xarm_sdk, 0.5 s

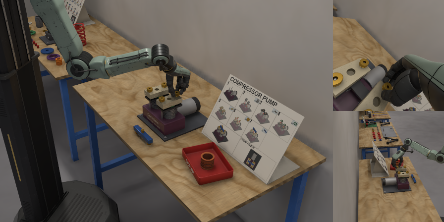R 565 211 191, -1 0 -100, 41 91 0, 19, tips 20 37 148, 31 74 150, 8 76 150, -13 52 67. Base. Camera 1028 -1316 1103, -27 80 -54, 95 31 -1
arm.set_servo_cartesian([564.7, 210.9, 190.7, -179.8, -0.5, 155.8])
arm.set_gripper_position(137)
arm.move_thumb(19.5, 37.3, 148.5)
arm.move_index(30.7, 73.8, 149.6)
arm.move_middle(8.3, 76.2, 150.2)
arm.move_ring(-13.5, 52.0, 66.9)
base.move(0.0, 0.0, 0.0)

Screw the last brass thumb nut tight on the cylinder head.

arm.set_servo_cartesian([565.5, 210.2, 192.5, -179.9, -0.1, 117.6])
arm.set_gripper_position(29)
arm.move_thumb(20.5, 56.2, 142.5)
arm.move_index(29.6, 66.6, 147.2)
arm.move_middle(7.6, 66.0, 146.4)
arm.move_ring(-13.5, 51.5, 67.7)
base.move(0.3, -0.1, 0.0)
